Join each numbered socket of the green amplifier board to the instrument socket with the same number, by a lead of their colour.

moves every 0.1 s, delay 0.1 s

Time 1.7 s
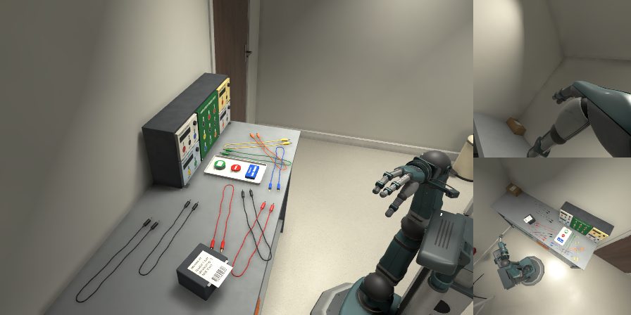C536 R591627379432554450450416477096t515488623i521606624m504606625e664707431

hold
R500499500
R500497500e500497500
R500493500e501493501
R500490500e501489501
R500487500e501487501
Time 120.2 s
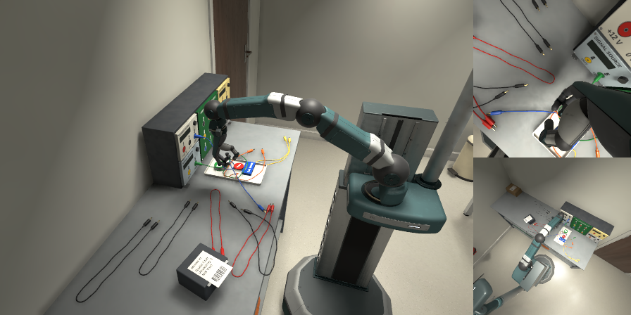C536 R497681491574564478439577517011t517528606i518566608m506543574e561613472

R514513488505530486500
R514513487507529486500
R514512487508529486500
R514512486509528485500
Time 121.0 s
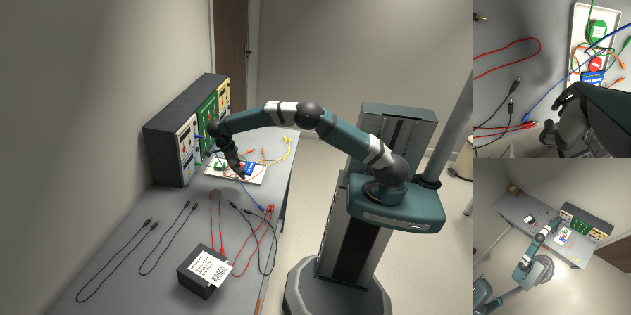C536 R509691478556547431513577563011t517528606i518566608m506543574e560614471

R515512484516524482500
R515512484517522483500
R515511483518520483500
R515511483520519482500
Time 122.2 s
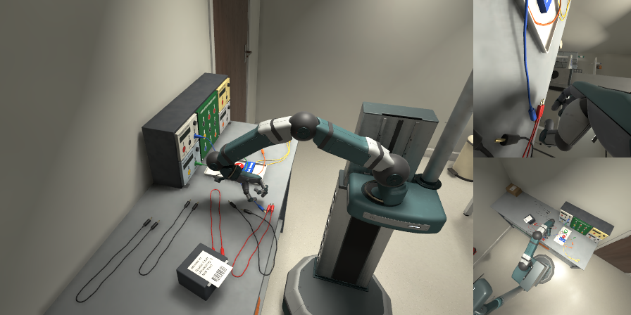C536 R523703462541567439583500556011t517528606i518566608m506543574e555620461

R499509500500500501500
R499518501
R500521501
R500520500
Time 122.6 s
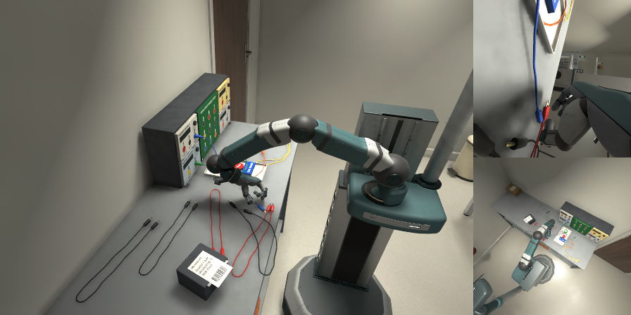C536 R523709462541568439583500556011t517528606i518566608m506543574e554622462

R502517498501500500500
R503512495
R503506496500499501500
hold
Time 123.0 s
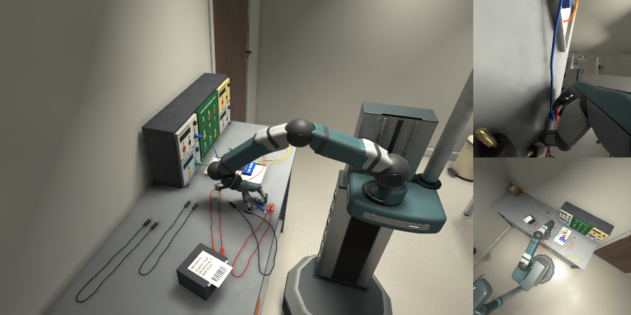C536 R524715461541568440583500556011t517528606i518566607m506543574e552626461

R501501500500500500500
R500501500t501504501i500496501
hold
R500502500i501495500
Rt501503500i501495500
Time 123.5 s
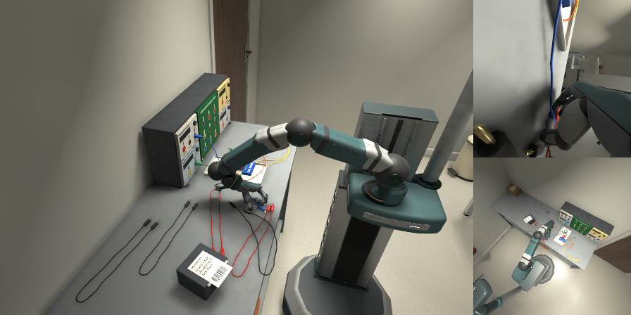C536 R524715461541568440583500556008t517530606i518564608m506543574e553625461

Ri501495500
Rt501502500i501495500
Rt500502500i500495500
Rt500503500i500495500
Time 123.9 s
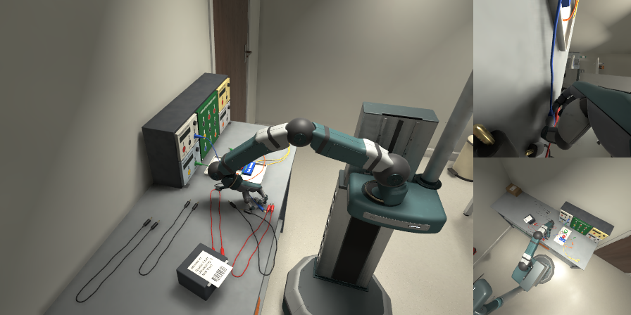C536 R524715461541568440583500556003t517533606i518560608m506543574e553625461

Rt501500499i500499499
Rt501503498i501496498m500500498
Rt502507496i502492496m500500497
Rt502508496i502491496m500500497
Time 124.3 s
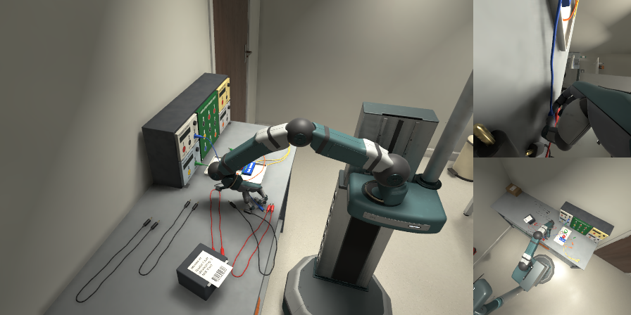C536 R524715460541568440583500556002t517534606i518559607m506543573e552625461

Rt501508496m500500497
Ri501490496m500500497
Rm500500497
Rt501508496m500500497
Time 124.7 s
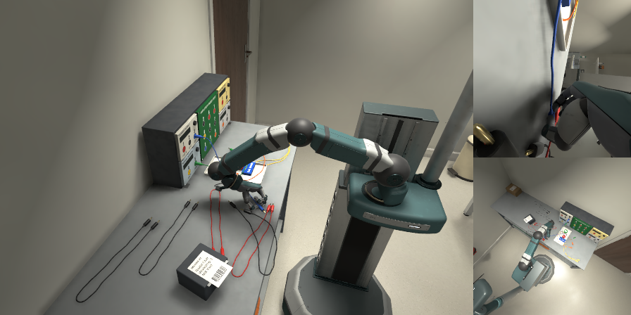C536 R524715461541568440583500556001t518535605i518558607m506543570e553625461

hold
Rm500500497
hold
R500501500m500500497
R500494500
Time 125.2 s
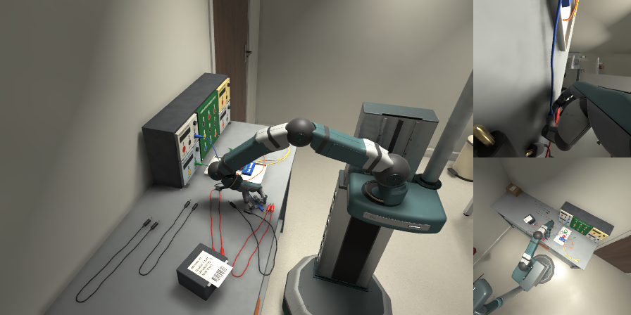C536 R524715461541568440583500556001t518535606i518558607m506543566e553625461

R500483500
R500471500t501508497i502492496m500501498
R500465500t500504498i501495497
R500470500t500503499i501496498
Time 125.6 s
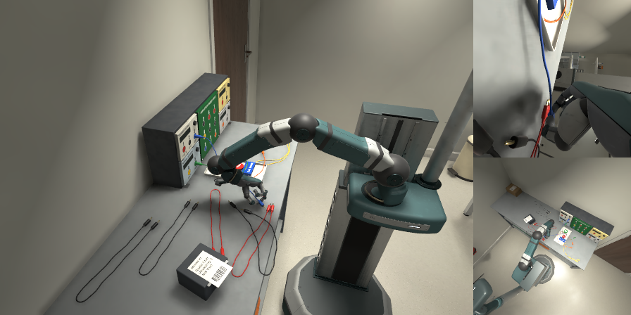C536 R524706461541568440583500556001t518534606i519558608m507544563e554621461

R500478500m500501500
R500488500
hold
hold
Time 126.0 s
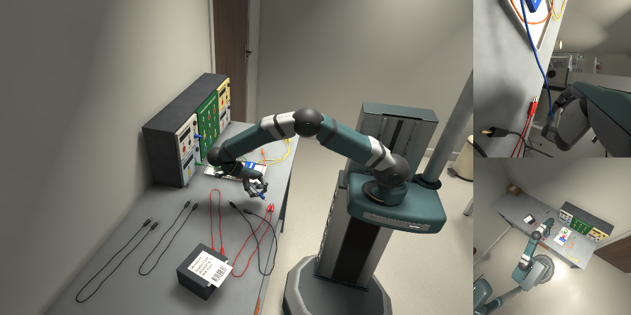C536 R524698461541568440583500556002t517534606i519557608m506545563e557615460

hold
R498499499496497503500
R494497497492493506500
R490495495487489510500
R487494494484485513500
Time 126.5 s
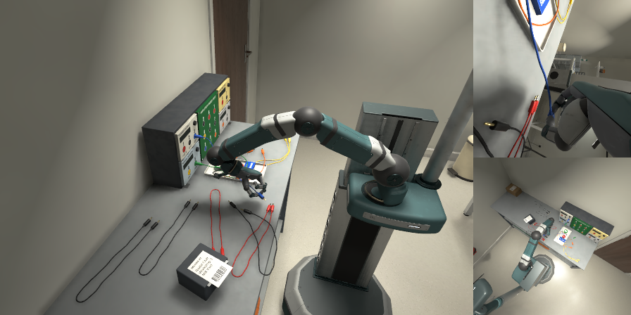C536 R523697460541566437580507560002t517534606i519557608m506545563e557615460

R485493493481482515500
R483493493480479516500
R482492492481477516500
R483492491482476516500t501504498i501496497
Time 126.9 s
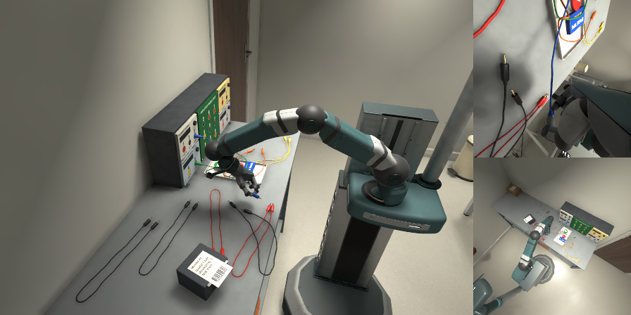C536 R516694457546558432556541572002t517534606i519557608m506545563e559611458

R483492491483475515500
R483492492484474515500
R483492492485473515500t500503499i500496498
R483491491486472515500t500504499
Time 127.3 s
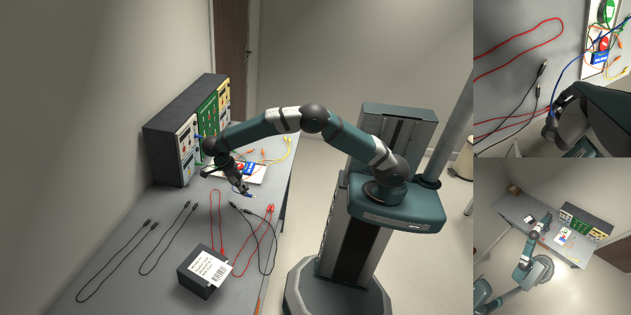C536 R509690453558552438515568571002t518534606i519558607m506545563e560609456

R483491490487471514500t500503499
R483491490489471514500i501495497
R483491490490470514500i501496498
R484491490491470513500t500505498i501495498
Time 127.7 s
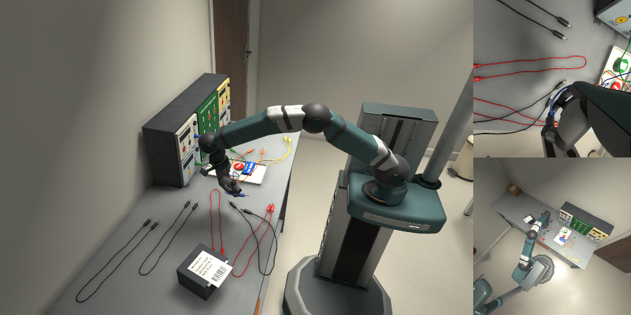C536 R502687449570556456470579553002t518534606i518558608m506545563e561607453

R486492491493472511500
R488492492495475510500
R491494494496481508500
R494496496498488506500
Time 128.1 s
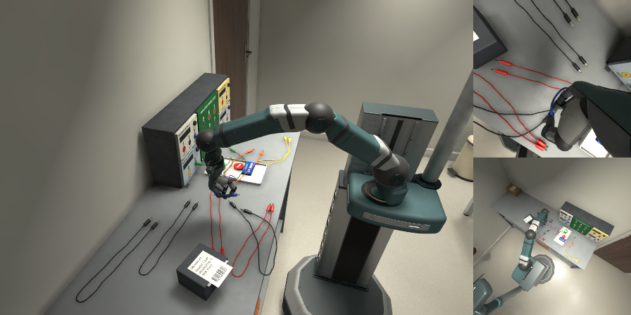C536 R495683446573565481439576524002t518534606i519558608m506545563e562605450

R497498498499494503500
hold
hold
R500500500500500500500
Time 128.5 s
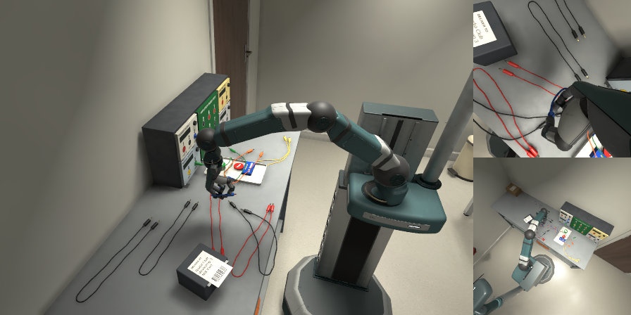C536 R494682445572569488433573515002t518534606i519558608m506545563e563604449

hold
hold
B495500500
B487500500
B477500500
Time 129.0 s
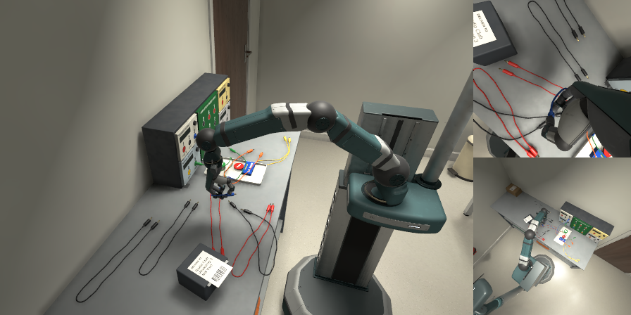C536 R494683445572569488433573516002t518534606i519558608m506545563e563604449

B467500500
B459500500
B452500500
B446500500
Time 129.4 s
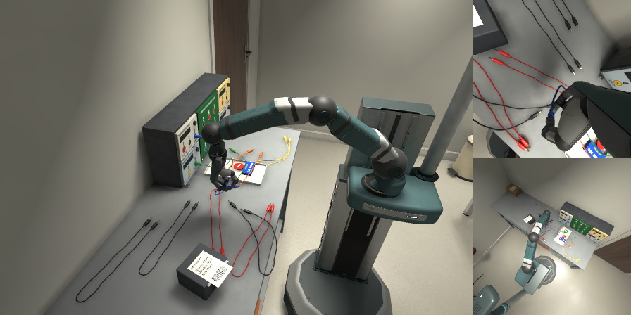C536 R498682458572569488433573515002t517534606i519558608m506545563e567604462

B440500500
B435500500
B433500500
B432500500
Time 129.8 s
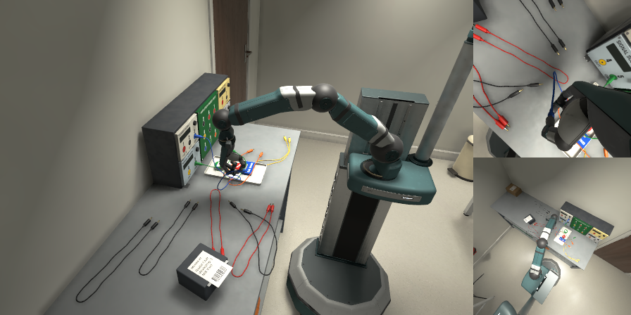C536 R505682483572569488433573515002t517534606i519558608m506545563e574604487

B432500501
B433500501
B436500500
B440500500
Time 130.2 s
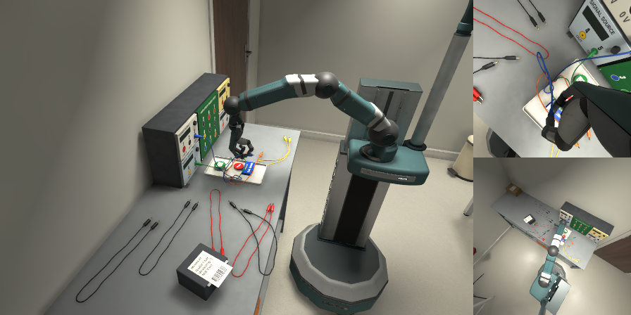C536 R514682511572569488433573515002t517534606i519558608m506545563e583604515

B445500500
B452500500
B460500500
B468500500
